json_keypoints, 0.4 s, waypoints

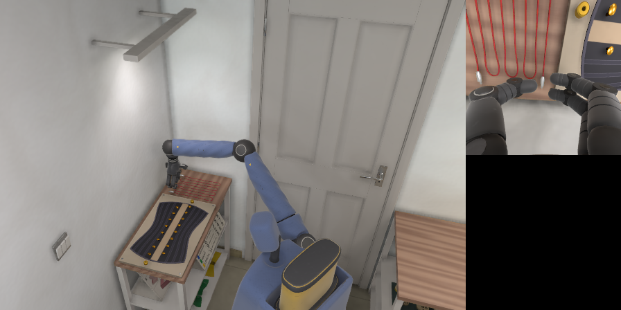R 958 -133 74, -1 2 -100, -52 85 3, 20, tips 0 -22 159, 15 20 160, -15 20 160. Base. Camera -626 909 1678, 58 -56 -59, -69 -72 1
{"arm": {"points": [959.2, -136.0, 194.2, 968.0, -150.2, 73.7, 947.3, -116.5, 74.7], "thumb": [0.0, -22.0, 158.8], "index": [15.2, 20.1, 159.9], "middle": [-15.2, 20.1, 159.9]}, "base": [0.0, 0.0, 0.000]}

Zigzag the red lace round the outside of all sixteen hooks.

{"arm": {"points": [991.0, -129.6, 123.8, 993.7, -134.7, 2.3, 973.4, -100.7, 7.0], "thumb": [0.0, -22.2, 158.9], "index": [15.2, 20.3, 160.2], "middle": [-15.2, 20.3, 160.2]}, "base": [-0.1, -0.1, 0.000]}
